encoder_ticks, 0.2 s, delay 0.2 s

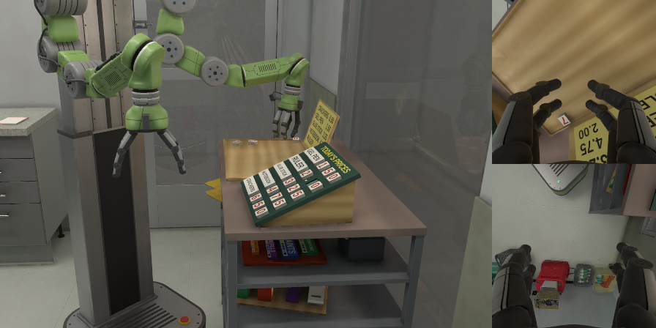R joints 4 -16 76 53 120 148 63, 494 -229 210, 0 0 -100, 61 80 0, 126, tips 18 -74 147, 18 74 147, -18 74 147, -18 -74 147. L joints 57 -13 63 49 129 136 -10, 291 521 112, -7 -12 -99, -15 98 -11, 40, tips 18 28 147, 18 -28 147, -18 -28 147, -18 28 147. Torso joints 847. Base. Camera 1356 -819 565, -65 69 -32, 73 69 1
2098,1868,2909,2647,3415,3728,2765,126,18,-74,147,18,74,147,-18,74,147,-18,-74,147,2701,1897,2770,2601,3518,3599,1931,40,18,28,147,18,-28,147,-18,-28,147,-18,28,147,847,0,0,2048

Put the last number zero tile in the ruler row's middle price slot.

2098,1868,2910,2646,3414,3728,2765,126,18,-74,147,18,74,147,-18,74,147,-18,-74,147,2835,2113,2604,2506,3571,3509,2007,40,18,28,146,18,-28,147,-18,-28,147,-18,28,146,848,0,0,2048
